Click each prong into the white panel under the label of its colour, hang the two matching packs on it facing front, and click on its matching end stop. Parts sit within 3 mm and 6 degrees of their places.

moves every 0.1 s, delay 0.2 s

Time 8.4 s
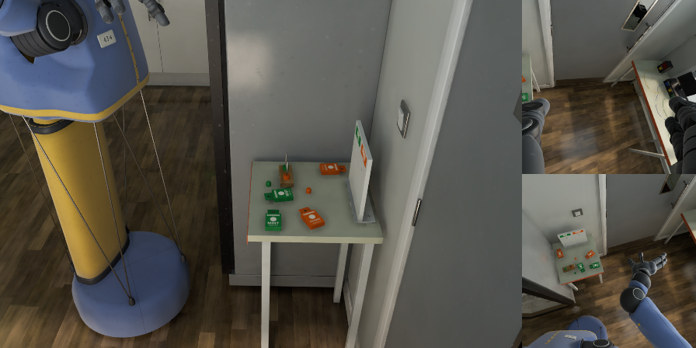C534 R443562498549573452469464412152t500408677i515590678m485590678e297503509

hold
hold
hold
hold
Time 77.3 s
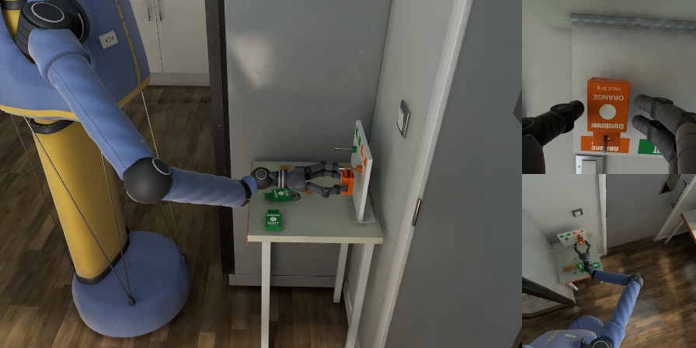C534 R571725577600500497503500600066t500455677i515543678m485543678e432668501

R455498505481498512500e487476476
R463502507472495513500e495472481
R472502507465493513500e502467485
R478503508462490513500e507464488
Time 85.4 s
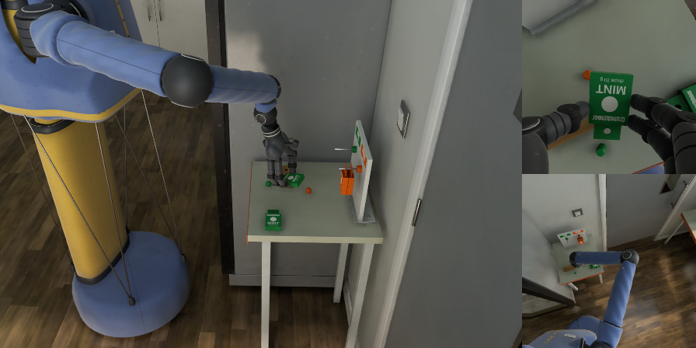C534 R530735598535594500447519417049t500464676i515536678m485535678e461605510

R511493505518529483500
R511494505520528482500
R511494506521526482500e479536483
R512494506522525483500e479536484
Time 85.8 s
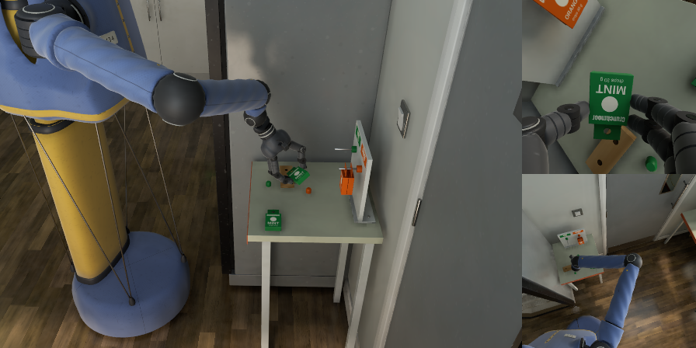C534 R536731600556583500426550456049t500464676i515536678m485535678e455615504

R511495507524523483500e478533485
R510496507523520484500e480528485
R510495505522518485500e487517491
R509495505522515486500e498502499
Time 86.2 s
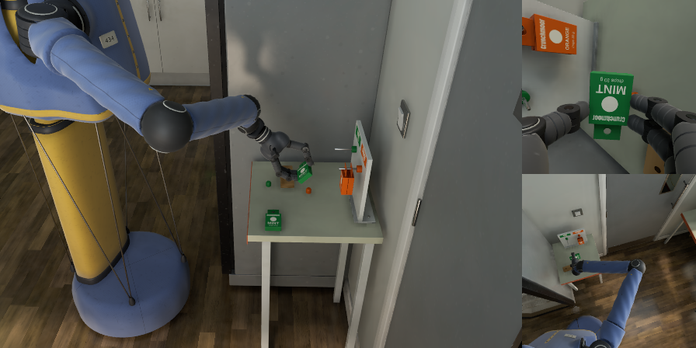C534 R542729602574567500433574504049t500464676i515536678m485535678e448629498

R509496505522513486500e505495503
R509496505521511486500e509497508
R509496504521510487500e512501513
R509495504522510487500e514505517
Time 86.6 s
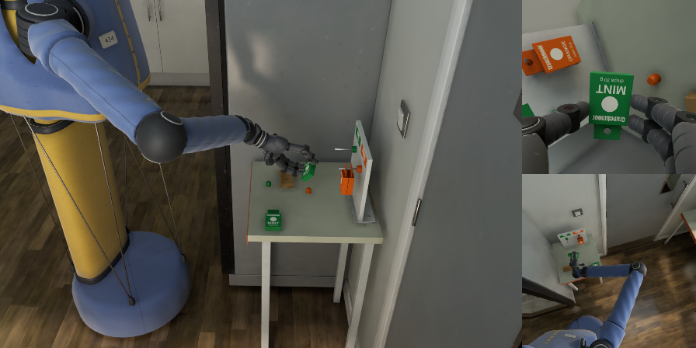C534 R546727604586552499454577544049t500464676i515536678m485535678e445634497

R510495504522509487500
R510495505524508485500
R512495506527508484500
R512495506530508483500e504543525
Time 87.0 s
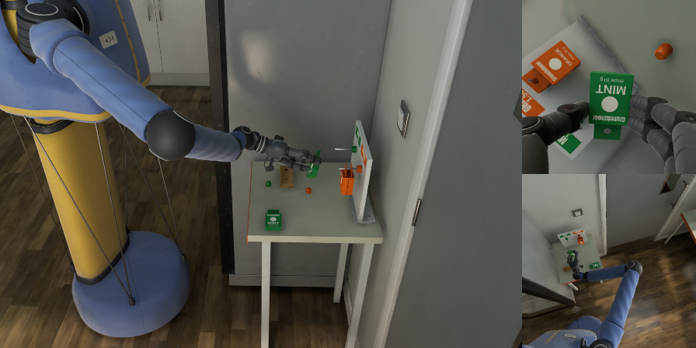C534 R550725605593537500475564573049t500464676i515536678m485535678e450637503

R513494506532507482500e499547524
R512495506531505482500e496547523
R511496505528503483500e494543520
R508496504519501488500e495529514
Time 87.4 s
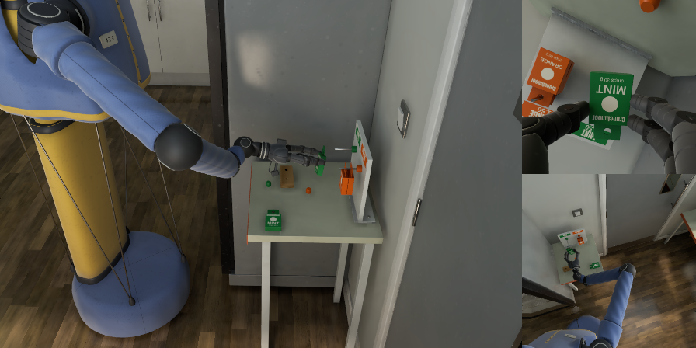C534 R556722606599515500495528596049t500464676i515536678m485535678e452652512

R503497503508500494500e497514507
hold
hold
hold
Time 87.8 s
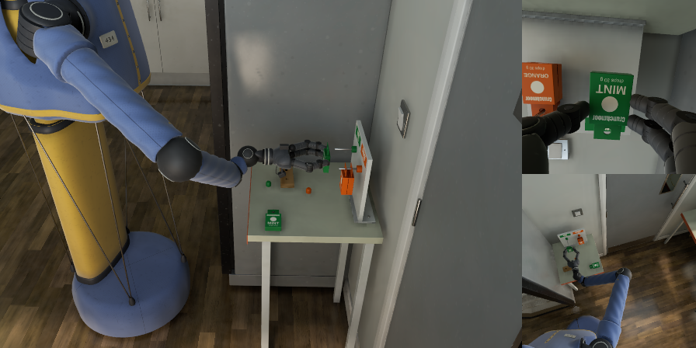C534 R559721607600500500500500600049t500464676i515536678m485535678e450664518

hold
R506499501e495506498
R513500501e490513497
R515500500e488516497
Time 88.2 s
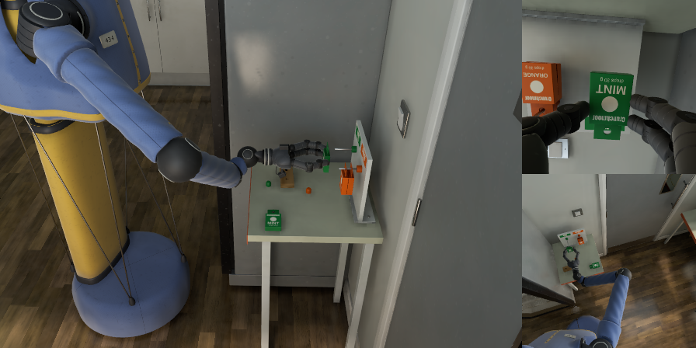C534 R559721608600499500500500600049t500464676i515536678m485535678e450664518

R514499500500500500500e488515497
R515499500
R517499501
R520498502499500500500
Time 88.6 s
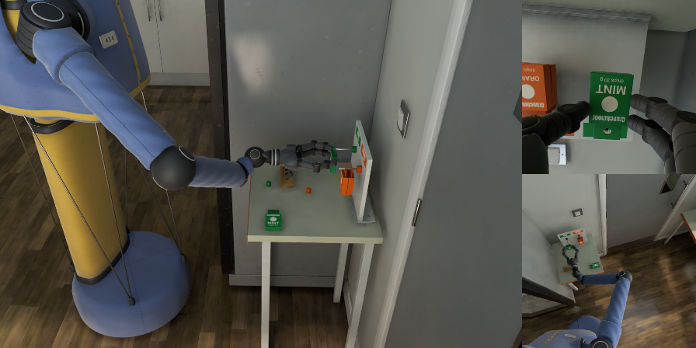C534 R566722607600499499501500600049t500464676i515536678m485535678e445670517

R520498501
R515499501500501500500
R509500501
R504500501
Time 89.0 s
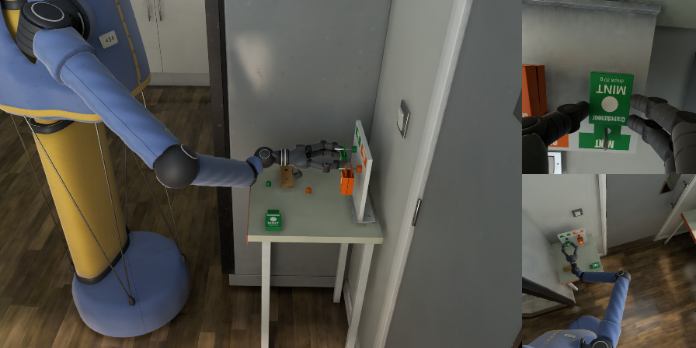C534 R575721607600499499501501600049t500464676i515536678m485535678e447670519

R501498501
hold
hold
R499500501
